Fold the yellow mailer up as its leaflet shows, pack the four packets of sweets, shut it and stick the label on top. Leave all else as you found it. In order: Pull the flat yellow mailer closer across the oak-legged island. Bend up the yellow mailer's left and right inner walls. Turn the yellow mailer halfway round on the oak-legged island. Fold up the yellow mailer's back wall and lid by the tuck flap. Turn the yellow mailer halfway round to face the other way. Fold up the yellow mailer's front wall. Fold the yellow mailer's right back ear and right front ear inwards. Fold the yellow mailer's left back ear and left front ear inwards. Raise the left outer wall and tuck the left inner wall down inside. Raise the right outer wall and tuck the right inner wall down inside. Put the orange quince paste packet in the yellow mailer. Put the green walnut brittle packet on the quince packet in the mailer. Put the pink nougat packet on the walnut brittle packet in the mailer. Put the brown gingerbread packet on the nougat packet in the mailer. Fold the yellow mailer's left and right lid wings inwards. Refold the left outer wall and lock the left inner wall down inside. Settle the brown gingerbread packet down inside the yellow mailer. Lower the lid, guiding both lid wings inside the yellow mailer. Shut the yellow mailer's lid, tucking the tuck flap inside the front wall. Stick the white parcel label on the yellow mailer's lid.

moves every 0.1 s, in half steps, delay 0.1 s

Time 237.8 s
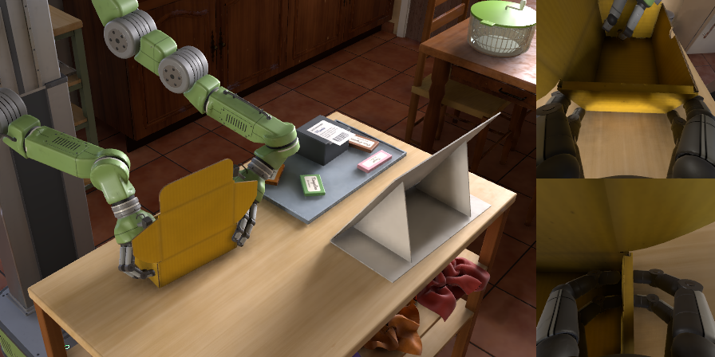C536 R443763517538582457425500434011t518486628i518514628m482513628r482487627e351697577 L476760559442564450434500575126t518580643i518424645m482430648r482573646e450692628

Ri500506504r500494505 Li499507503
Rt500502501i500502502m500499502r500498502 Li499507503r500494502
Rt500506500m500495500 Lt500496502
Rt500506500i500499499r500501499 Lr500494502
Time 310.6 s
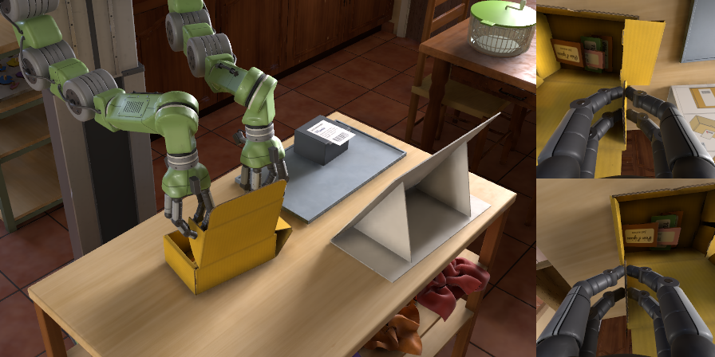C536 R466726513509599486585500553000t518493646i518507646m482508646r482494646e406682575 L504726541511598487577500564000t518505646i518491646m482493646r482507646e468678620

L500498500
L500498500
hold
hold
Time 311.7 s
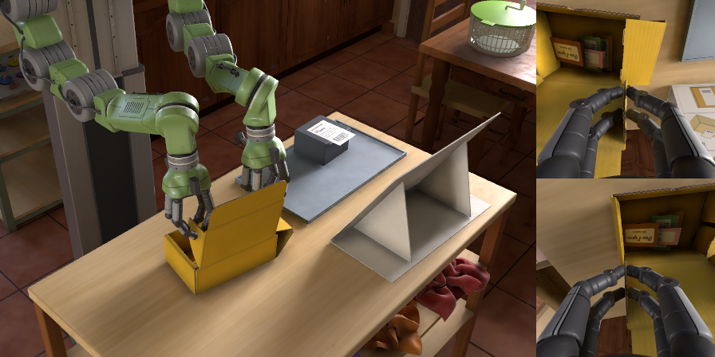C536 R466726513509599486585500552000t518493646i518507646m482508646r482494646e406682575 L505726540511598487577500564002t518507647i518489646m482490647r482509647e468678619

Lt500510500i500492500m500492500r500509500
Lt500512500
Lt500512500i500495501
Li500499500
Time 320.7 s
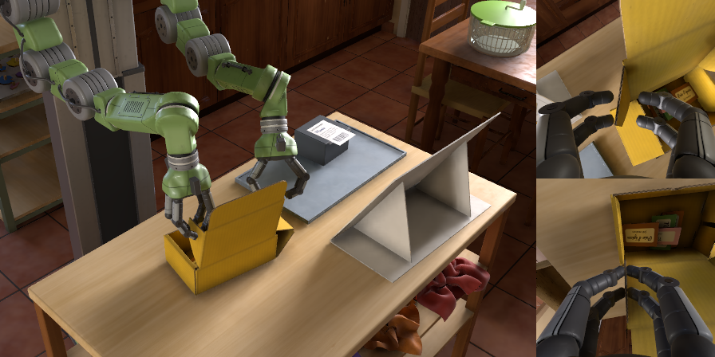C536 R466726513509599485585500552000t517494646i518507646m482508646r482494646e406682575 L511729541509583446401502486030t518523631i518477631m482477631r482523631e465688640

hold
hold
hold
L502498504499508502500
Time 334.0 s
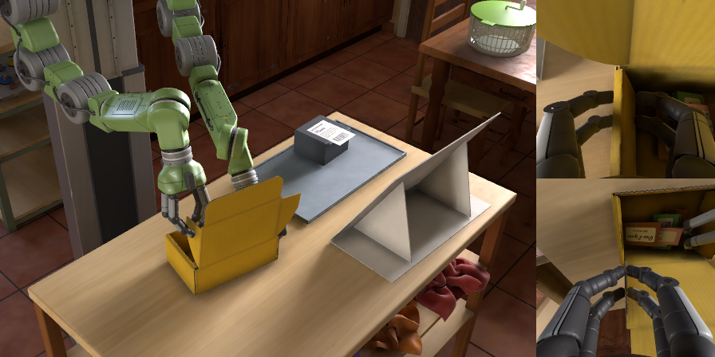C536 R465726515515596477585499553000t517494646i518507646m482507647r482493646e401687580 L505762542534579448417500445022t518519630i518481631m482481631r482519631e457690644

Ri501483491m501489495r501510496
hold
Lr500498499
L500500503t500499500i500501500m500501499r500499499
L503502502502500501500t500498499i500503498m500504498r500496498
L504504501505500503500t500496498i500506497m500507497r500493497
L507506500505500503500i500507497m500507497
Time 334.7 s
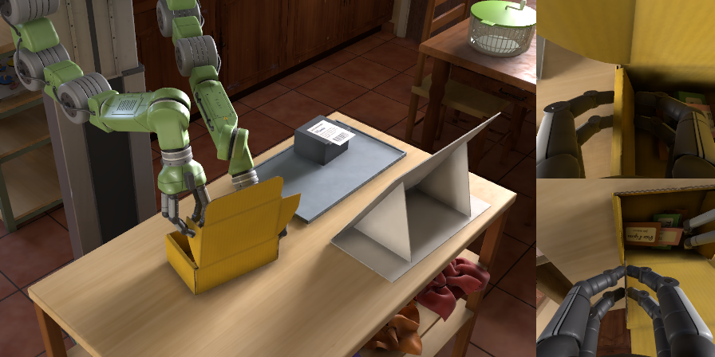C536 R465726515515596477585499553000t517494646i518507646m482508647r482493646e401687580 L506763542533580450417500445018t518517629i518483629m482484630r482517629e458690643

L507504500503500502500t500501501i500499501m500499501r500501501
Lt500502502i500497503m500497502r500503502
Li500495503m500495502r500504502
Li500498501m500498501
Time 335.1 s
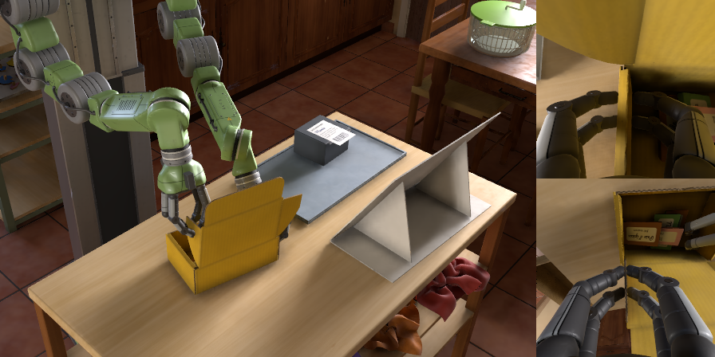C536 R465726515515596477585499553000t517494646i518507646m482508647r482493646e401687580 L506763542532581452417500445019t518517630i518483631m482483631r482518631e458690641

L502502501t500497500i500503500m500503500
L502502501500500500500t500494500i500505500m500505500
Li500505500m500505500
Lt500501500i500505500m500505500
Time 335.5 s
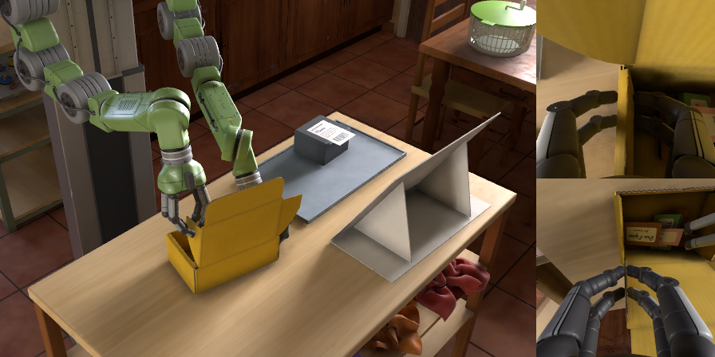C536 R465726515515596477585499553000t517494646i518507646m482508647r482493646e401687580 L507764542532582452417500445012t518513631i518486631m482486631r482519631e459689641

Lt500501499i500501499m500501499r500499499
Lt500496497i500509495m500508495r500491496
Lt500489494i500516490m500516490r500483491
Lt500486491i500521486m500521486r500479487
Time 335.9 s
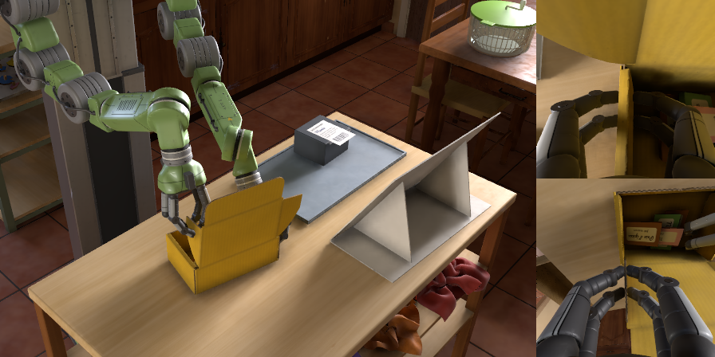C536 R465726515515596477585499553000t517494646i518507646m482507647r482493646e401687580 L507764543532582452417500444006t518511629i518490630m482489629r482511627e459689641

L497500500497500500500t500490493r500485491
Lt500490494i500517488m500518488r500487492
L498500499
L498502499r500487492
hold
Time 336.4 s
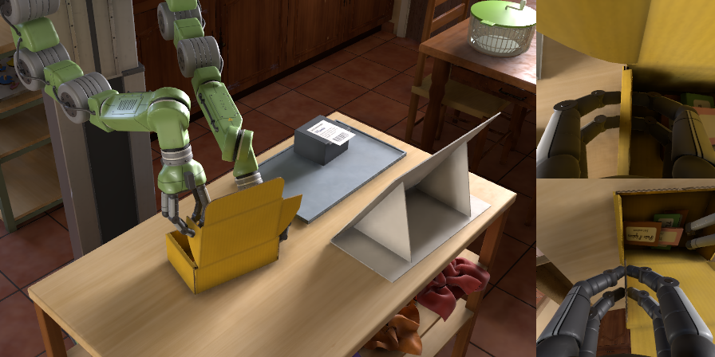C536 R465726515515596477585499553000t517494646i518507646m482507647r482493646e401687580 L507764542532582452417500444005t518510629i518490629m482489629r482510627e459689641

hold
L500506500494500498500
L500508500492500497500
L500512500491500496500
L502514501489500495500
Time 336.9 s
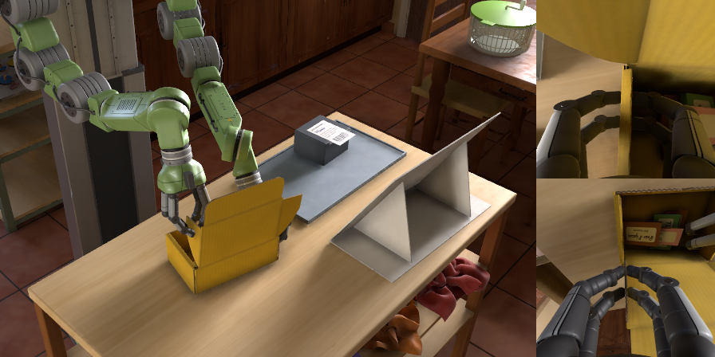C536 R464726515515596477585499553000t517494646i518507646m482507647r482493646e401687580 L507764542533581452417500444004t518510629i518490630m482489629r482510627e459690641

L500518503487500494500
L500522503486500492500
L500526503484500491500
L502530504482500490500
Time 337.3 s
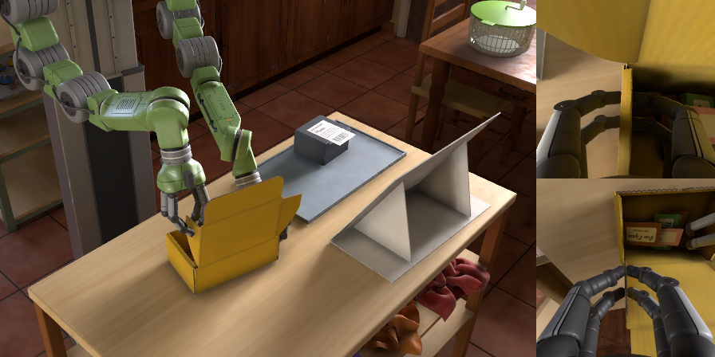C536 R464726515515596477585499553000t517494646i518507646m482507647r482493646e401687580 L507764542534580450417500444004t518510629i518490630m482489629r482510627e458690642

hold
hold
Ri501483491m501489495r501511495 L502530504484500491500t500491493i500516489m500516490r500488493
Ri501483491m501489495r501511495 L502530504482500490500t500493495i500514491m500514492r500490495
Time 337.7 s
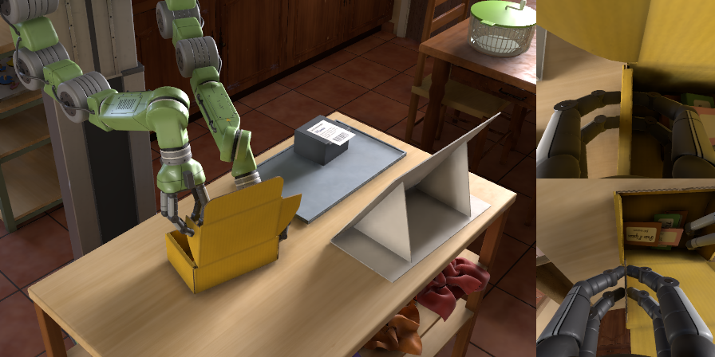C536 R464726515515596477585499552000t517494646i518507646m482507647r482493646e401687580 L507764542534579450417500445005t518510629i518490629m482489629r482511627e458690642

Ri501483491m501489495r501511495 L503532502t500494495i500512492m500512493r500492495
Ri501483491m501489495r501511495 Lt500495496i500511493m500511494r500493496
Ri501483491m501489495r501511495 L502532504481500489500t500496496i500510494m500510495r500494497
Ri501483491m501489495r501511495 Li500509494m500509495r500495497
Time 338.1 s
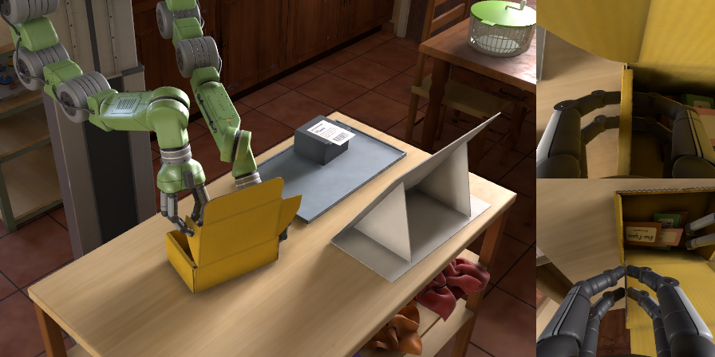C536 R464726516515596477585499552000t517494646i518507646m482507647r482493646e401687580 L507764542534579449417500445005t518511629i518490630m482489629r482511628e458691642

Ri501483491m501489495r501511495 L505534503t501496497i500508495r500496498
Ri501483491m501489495r501511495 Lm500508496
Ri501483491m501489495r501511495 L504534505484500489500t500497497
Ri501483491m501489495r501511495 Li500507495r500497498
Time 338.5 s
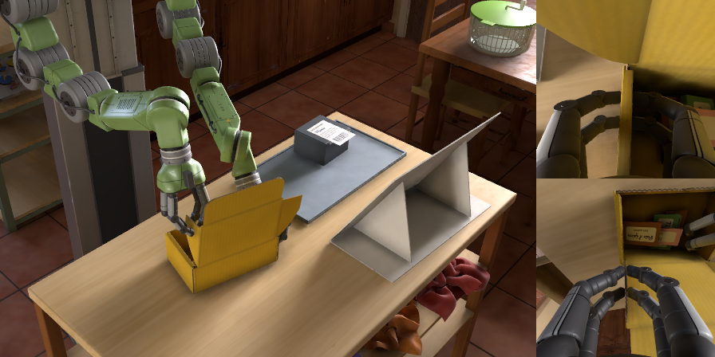C536 R464726516515596477585499552000t517494646i518507646m482507647r482493646e401687580 L507764542534578448417500445005t519511629i518490630m482489629r482511628e458691642

Ri501483491m501489495r501511495
Ri501483491m501489495r501511495 Lt500497498
Ri501483491m501489495r501511495
Ri501483491m501489495r501511495 L502524504489500492500
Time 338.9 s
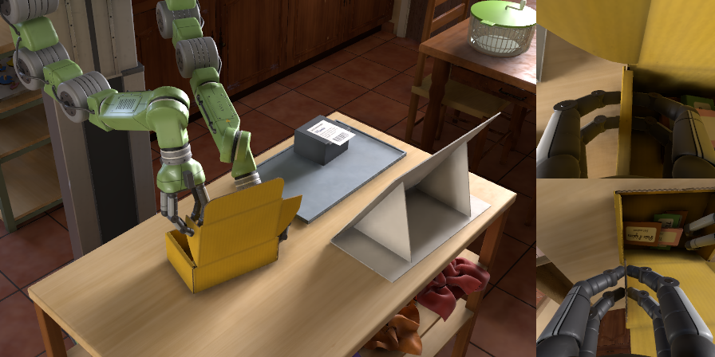C536 R464726516515596477585499552000t517494646i518507646m482507647r482493646e401687580 L507764542535578448417500445005t518511629i518490629m482489629r482511627e458691642

Ri501483491m501489495r501511495 L500512503493500495500m500507497
Ri501483491m501489495r501511495 L499498502494500498500i500507496
Ri501483491m501489495r501511495 L497488500496500499500t500498499i500505497m500505498r500498499
Ri501483491m501489495r501511495 L497486500t500499499i500502499m500502499r500499499
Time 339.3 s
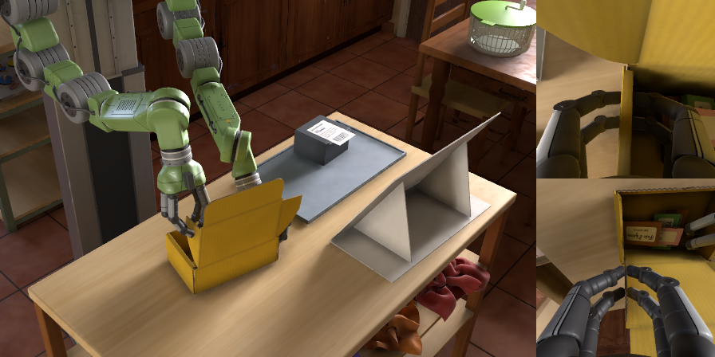C536 R465726515515596477585499552000t517494646i518507646m482507647r482493646e401687580 L507764542534580451417500444005t518511629i518490629m482490629r482511628e458690642

Ri501483491m501489495r501511495 Lt500501500i500499500m500499500r500500499
Ri501483491m501490496r501511495 Lt500501500i500499500m500499500r500501500
Lt500502500i500499500m500498500r500502500
Ri501483491m501489495r501511495 L499498502500500500500t500503500i500498499m500498499r500503500
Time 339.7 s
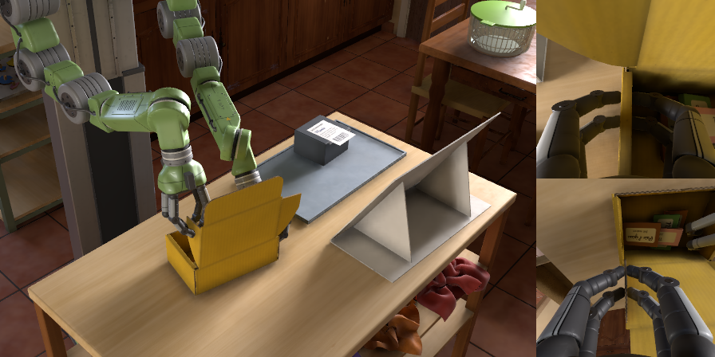C536 R465726515515596477585499552000t517494646i518507646m482507647r482493646e401687580 L507762542534579449417500444009t518513629i518488630m482488629r482512628e458690643

Ri501483491m501489495r501511495 Lt500506500i500494499m500494499r500506500
Lt500506501i500492500m500494501r500506502
Li500494501
Ri501483491m501489495r501511495
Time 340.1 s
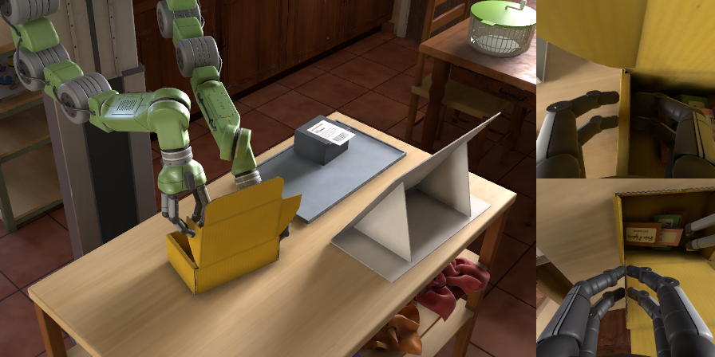C536 R465726515515596477585499553000t517494646i518507646m482507647r482493646e401687580 L507762542534579449417500444022t518519630i518481630m482482630r482518629e458690643

Ri501483491m501489495r501511495 Lr500501501
Ri501483491m501489495r501511495 Lr500501501
Ri501483491m501489495r501510495
Ri501483491m501489495r501510495 Lm500499500
Ri501483491m501489495r501510496
Rt500510495i501487493m501491496r501508497 Lt500497500i500502500m500502500r500497500
Rt500503499i500495498m500497499r500503499 Lt500495500i500504500m500505500r500495500
Rt500499500i500501500m500501500r500499500
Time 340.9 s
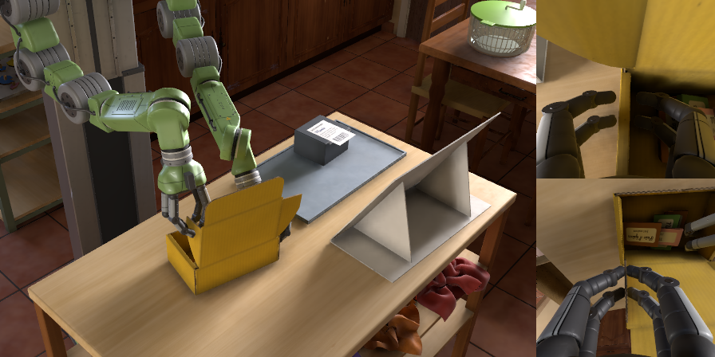C536 R465726515515596477585499553000t517493646i518508646m482508647r482493646e401687580 L507762542534579449417500444020t518517630i518482630m482482630r482517630e458690643

Rt500499500i500501500m500501500 Lt501497500i500504500m500505500r500495500
Rt500499500i500502500m500502500r500498500 Lt501498500i500504500m500505500r500495500
Rt500499500i500502500m500502500r500498500 L499498502t500497500i500504500m500505500r500495500
Rt500495499i500506500m500506500r500494500 Li500504500m500499500r500495500
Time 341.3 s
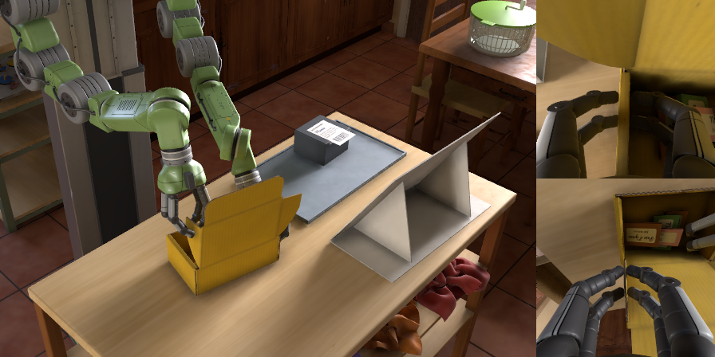C536 R465726515515596477585499553003t517490647i518509646m482510647r482491646e401687580 L507762542534579449417500444012t519514630i518486630m482487631r482512631e458690643

Rt501491499i500508501m500508500r500492500 Lt500497500i500505500m500499500r500495500
Rt501491499 Lt500496500i500499500r500500499
Rt501493499 Li500499500r500501500
Ri500502500r500498500 Lt500496501
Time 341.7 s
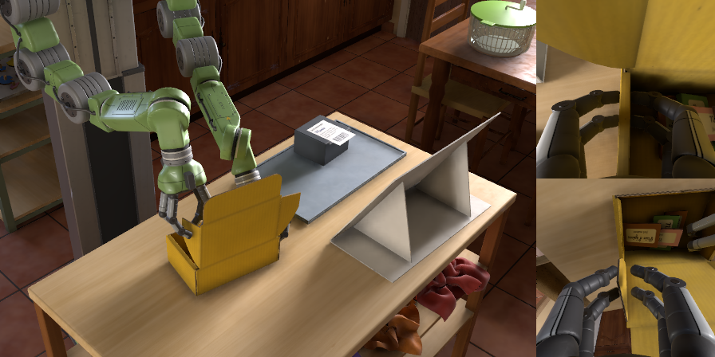C536 R465726515515596477585499553020t518480646i518516647m482517647r482484646e401687580 L507762542534579449417500444008t518510630i518487631m482486631r482510631e458690643

Lt500500499i500506498m500504498r500495498
Rt500501500 Lt500498497i500510495m500508496r500491496
Rt500502500 Lt500496496i500513494m500511494r500488494
Rt500503500 Li500511494r500490494
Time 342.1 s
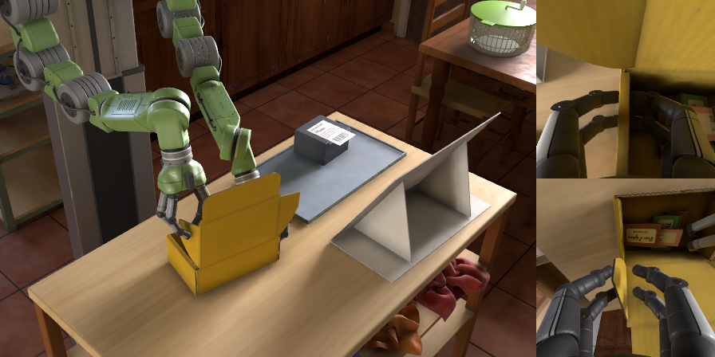C536 R465726515515596477585499553024t519478646i518518647m482518647r482483646e401687580 L507762542534579449417500444005t518510630i518488630m482488630r482509630e458690643

Rt500504500 Lt500495497
Rt500504500 Li500510495m500508496
Rt500504500
R497496500t500502500i500501500m500501499r500498500
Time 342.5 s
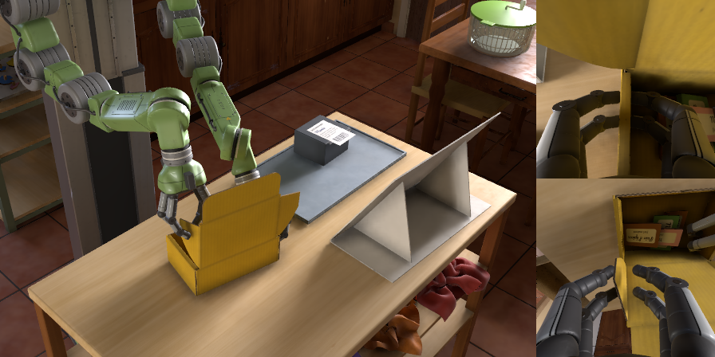C536 R465726515515596477585499553021t519481646i518518647m482518647r482483646e401687580 L507762542534579449417500444005t518509630i518488630m482488630r482509630e458690643

R492478497
R487460494m500501500
R486450495i500501500
R488448496
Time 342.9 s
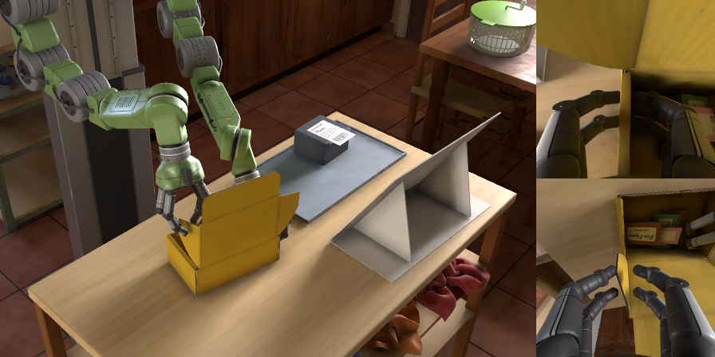C536 R463721514515596477585499553021t519481647i518518647m482519647r482481646e401684579 L507762542534579449417500444005t518509630i518488630m482488630r482509630e458690643

R491448496
R493452500500496500500t500503500i500497500m500497500r500502500
R496472517500476507500t500505500i500495500m500494500r500504500
R499496533502454514500t500505500i500495500r500504500
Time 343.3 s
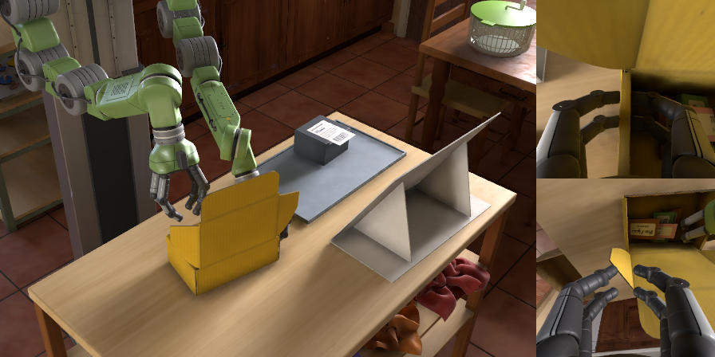C536 R462711514515596477583500555018t519483647i518518647m482518647r482481646e401680578 L507762542534579449417500444005t518509630i518488630m482488630r482509630e458690643

R502508543503444517500t500505500i500495500m500494500r500504500
R502510546503442517500t500505500i500495500m500494500r500504500
R502510546503440517500t500505500i500495500m500494500r500504500
R503514541503440517500t500505500i500495500m500494500r500504500
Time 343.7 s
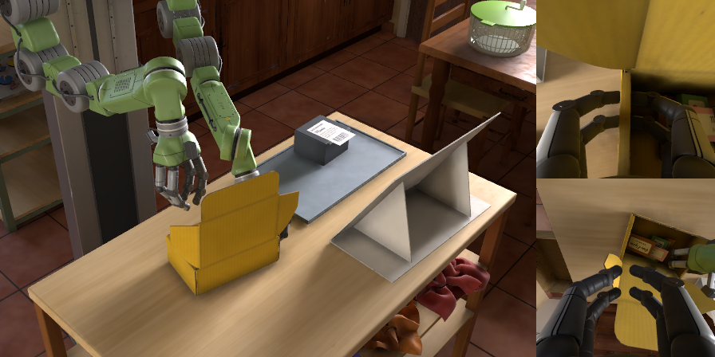C536 R462713523511598485554507584006t519490647i518512647m482511647r482486646e402680581 L507762542534579449417500444005t518509630i518489630m482488630r482509630e458690643

R507530532501442516500t500505500i500495500m500494500r500505500
R514550522501442516500i500495500r500505500
R518568513503442517500i500496500r500505500
R520578507503442517500r500505500
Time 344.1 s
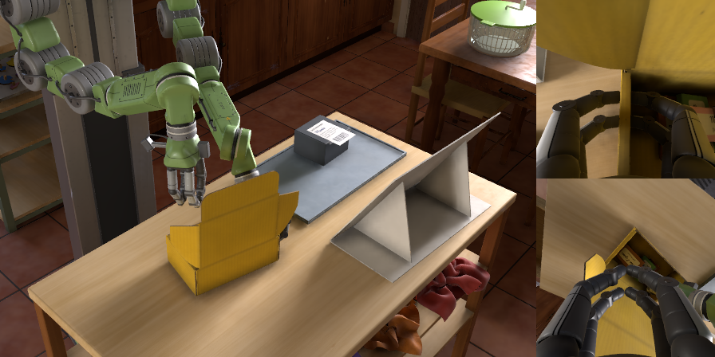C536 R465723529503599490505509599000t519494647i518508648m482505647r482491647e405684581 L507762542534579449417500444005t518509630i518489630m482488630r482509630e458690643

R521580505501442516500t500503499i500495498m500496498r500503499
R518574505501446513500t500505498i500493497m500493497r500505498
R509546504500466507500m500494497
Rm500494497
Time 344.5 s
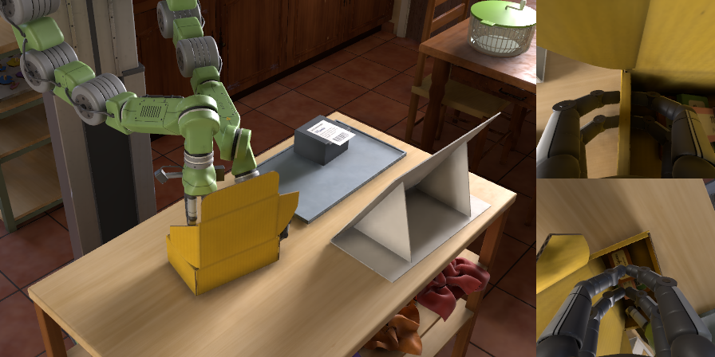C536 R469738529496600492469506595000t519495647i518507647m482505647r482492647e410689580 L507762542534579449417500444005t518509630i518489630m482488630r482509630e458690643

hold
hold
hold
Rr500504498
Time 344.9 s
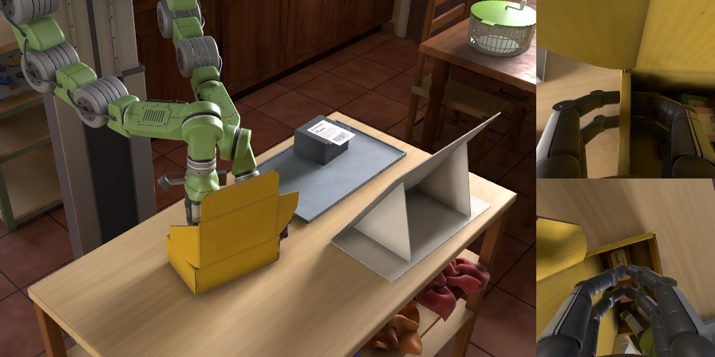C536 R468738529497600492468507595000t519495647i518507647m482505647r482492647e409690580 L507762542534579449417500444005t518509630i518489630m482488630r482509630e458690643

R499500502t500504498i500494497
R499500502 L497496500
R499500502
hold
hold
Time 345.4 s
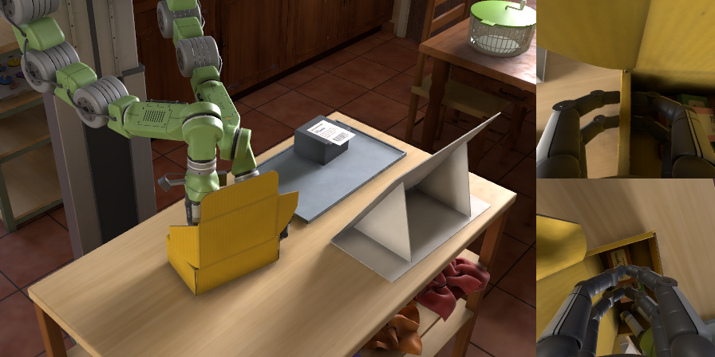C536 R469738529497600492468507595000t519495647i518507647m482504647r482492647e409690580 L507762542534579449417500444005t518509630i518489630m482488630r482509630e458690643

Rt500503498m500495498r500504498
R500512497
R500538493501500498500i500495498
R502554490502500497500
R502560490503500495500
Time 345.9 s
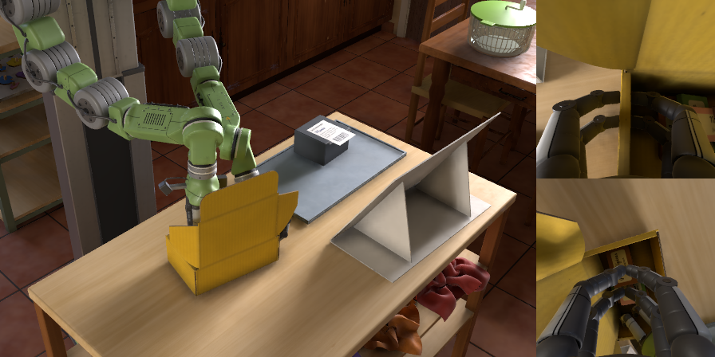C536 R469745528498600493469506595000t519494646i518507647m482504647r482492646e410692579 L507762542534579449417500444005t518509630i518489630m482488630r482509630e458690643

R501550491m500496497
R500532497500500497500t500503498
R499518502m500496498
R496514502
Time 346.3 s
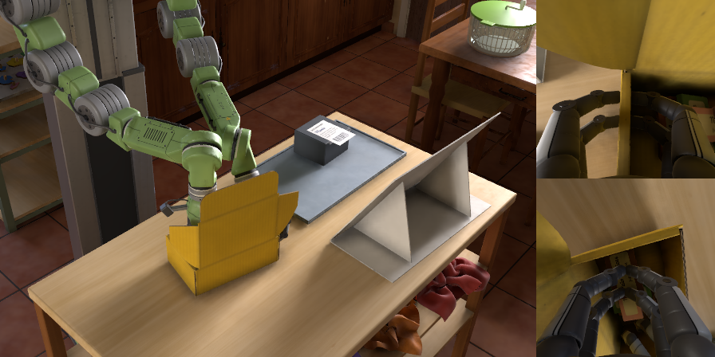C536 R470754527499600494469506595000t519494646i518507647m482505646r482492646e409694579 L507762542534579449417500444005t518509630i518489630m482488630r482509630e458690643

R502508504
R509500509499500502500i500496498 L499498502
R514496512498500503500t500503499m500496498r500503498
R515496513497500505500
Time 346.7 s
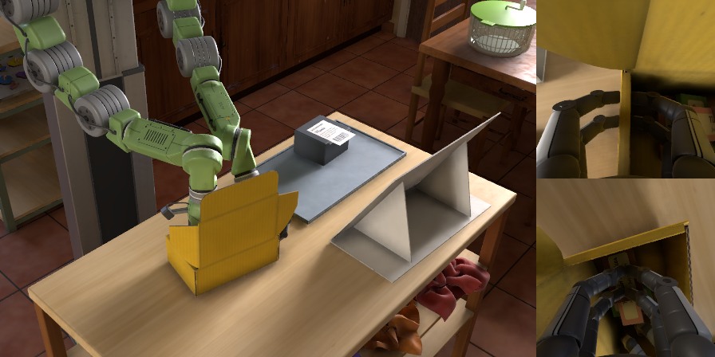C536 R471754527499600493469506595000t519494646i518507647m482504646r482492646e411694579 L507762542534579449417500444005t518509630i518488630m482488630r482509630e458690643

R517494514
R516494516499500502500
R515494513499500502500m500498499
R515494513499500502500
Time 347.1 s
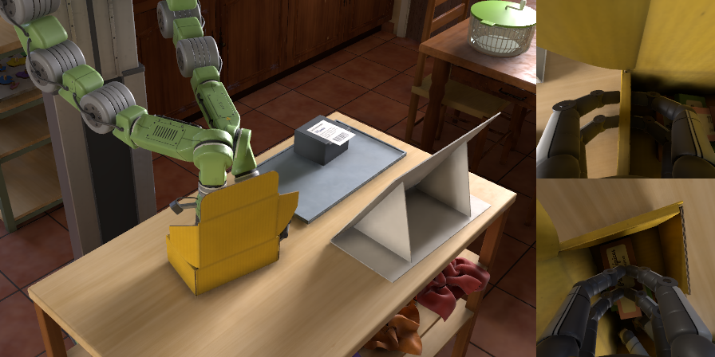C536 R475753530496600492468507595000t519494646i518507647m482504645r482491646e414692580 L507762542534579449417500444005t518509630i518489630m482488630r482509630e458690643

R510494510
R504494505497500500500
hold
Rt500502499
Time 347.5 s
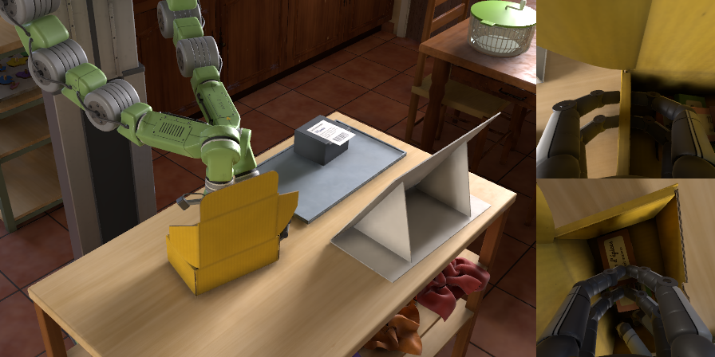C536 R477753531495599490468508595000t519494646i518507647m482504646r482491646e415692580 L507762542534579449417500444005t518509630i518489630m482488630r482509630e458690643

hold
R500502500503500495500t500502498
R505506496509500487500i500497498
R505508496509500487500
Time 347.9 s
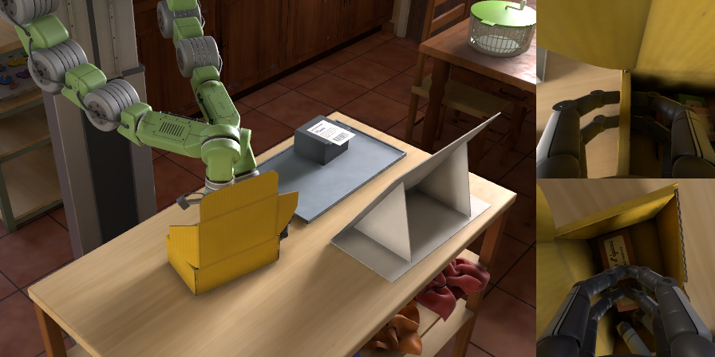C536 R478753531499600493469506595000t519493646i518506646m482504646r482491646e414692579 L507762542534579449417500444005t518509630i518489630m482488630r482509630e458690643

R501510498
R500510500
R499510502
R501510506
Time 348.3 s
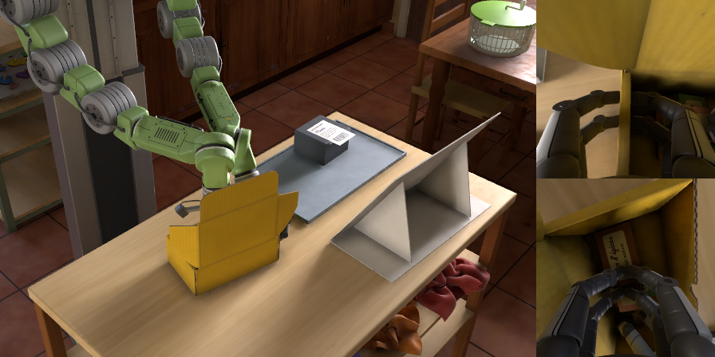C536 R478755531502600495469505595000t519493645i518506645m482504646r482491646e414692579 L507762542534579449417500444005t518509630i518489630m482488630r482509630e458690643

R506508509
R510508510501500498500
R514508512
R514506515
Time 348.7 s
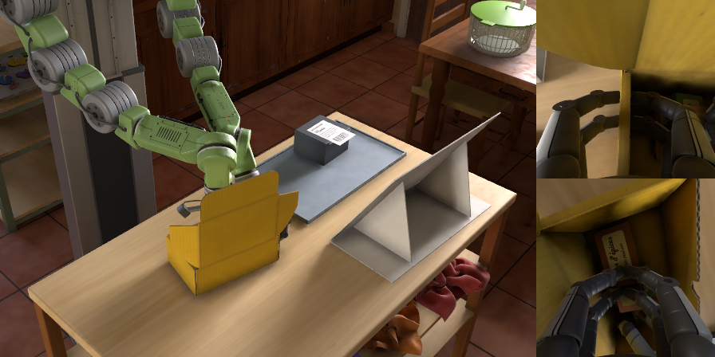C536 R480755531502600495469505595000t519493646i518505644m482504645r482491646e415692579 L507762542534579449417500444005t518509630i518488630m482488630r482509630e458690642

R516508516t500512495i500487495m500485493r500516493
R512510514t500521489i500475486m500474484r500528484 Lm500508496r500489493
Rt499525486i500470481m500469479r500533479
hold
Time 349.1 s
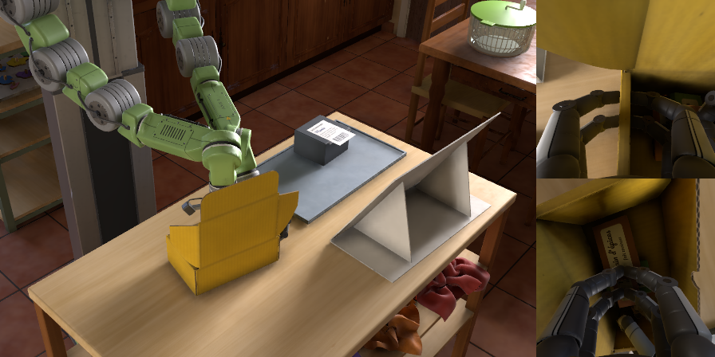C536 R482755532502600495469506595000t520494645i518503644m482502645r482493645e416691579 L507762542534579449417500444005t518509630i518488630m482488630r482509630e458690643

Ri500470481
Rt499525486m500469479
R502512511
R505510513
R508510513i500469480
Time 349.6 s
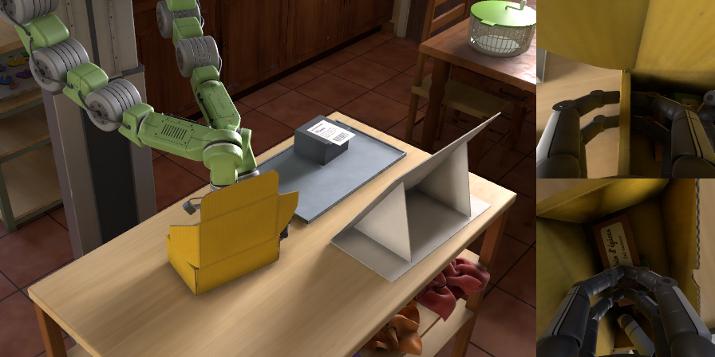C536 R482755533502600494469506595000t520494646i518503644m482502645r482493645e417691579 L507762542534579449417500444005t518509630i518488630m482488630r482509630e458690643

R508508513t499526486r500533479
R504492515
R495464514
R480442511i500468479
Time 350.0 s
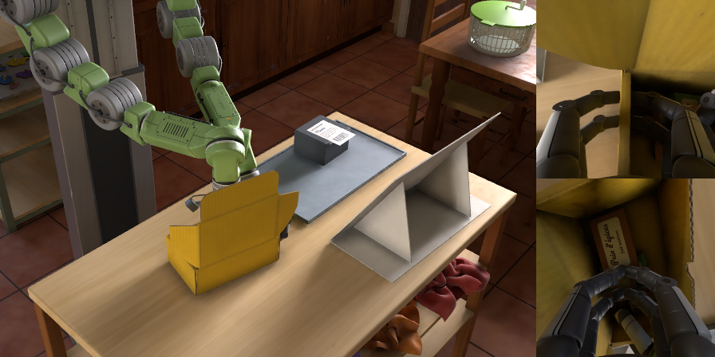C536 R483751535502600495469505595000t519495646i518505645m482502645r482493645e416690580 L507762542534579449417499444005t518509630i518488630m482488630r482509630e458690643

R464436514
R447446516500498500500
R436456511499496502500
R430470502498494503500
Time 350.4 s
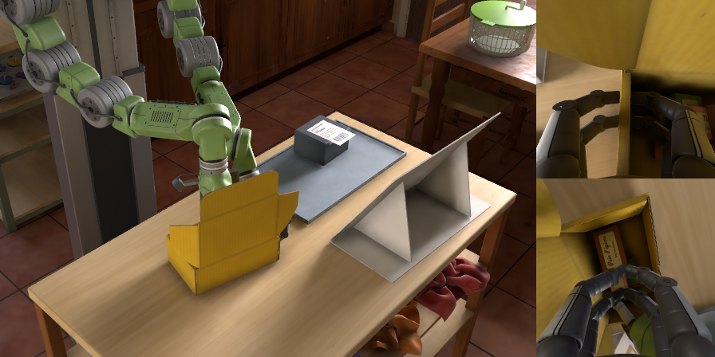C536 R472739537503600494467507594000t519496646i518505645m482502645r482493645e408691584 L507762542534579449417500444005t518509630i518488630m482488630r482509630e458690643

R428480491497492505500
R428490481495492507500t499521487i500471482m500472482r500529483
R427496475494492505500t499514492i500480489m500481490r500520490
R428504474495494504500t500507495i500490495m500491495r500510495
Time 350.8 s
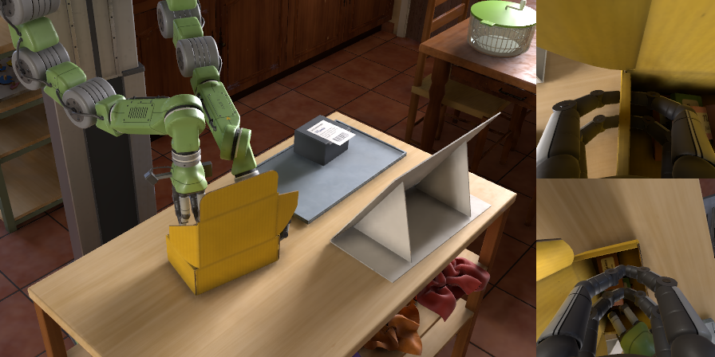C536 R456737533501599490462510592000t519495646i518505645m482503645r482492646e399695586 L507762542534579449417500444005t518509630i518488630m482488630r482509630e458690643

R431512469498496503500t500502498i500498499m500499499r500502499
R450514474t500502498m500499499r500502499
R476508488t500502499i500498499r500502499
R494500498m500498499
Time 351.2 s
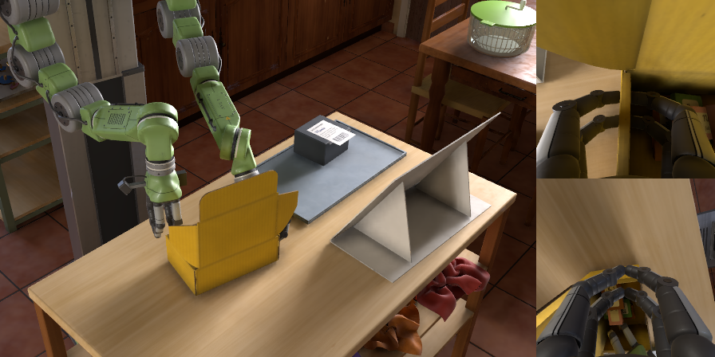C536 R448740528500599490460509591000t519493646i518506646m482504645r482491646e394697586 L507762542534579449417500444005t518509630i518488630m482488630r482509630e458690643

hold
hold
hold
R499508502
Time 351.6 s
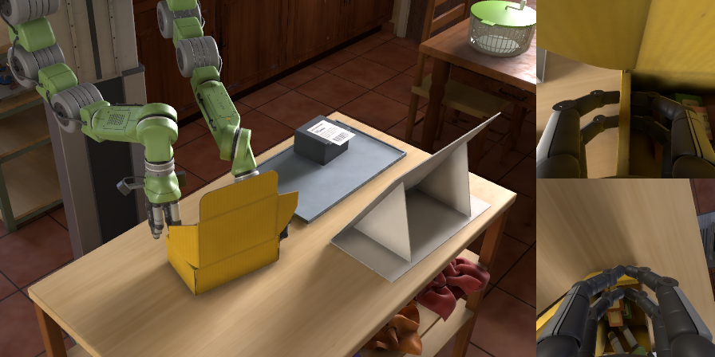C536 R448740528500599490460509591000t519493646i518506646m482505645r482491646e394697586 L507762542534579449417500444005t518509630i518488630m482488630r482509630e458690643

R499518502
R499520502
R499518502m500497499
R499516502
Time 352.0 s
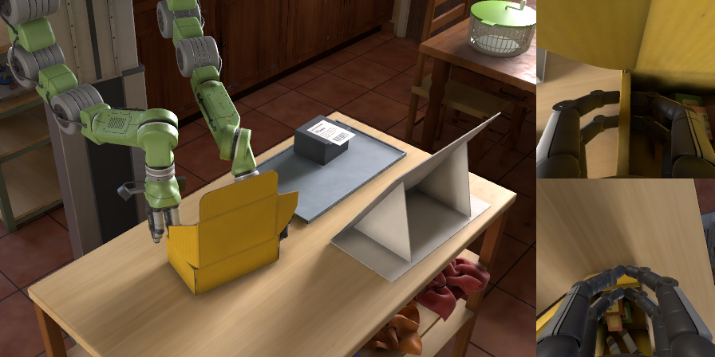C536 R448744528500599490460509591000t519493646i518506646m482505645r482491646e394699587 L507762542534579449417500444005t518509630i518488630m482488630r482509630e458690643

R499510502r500503499
R499508502
R499510502
R499512502
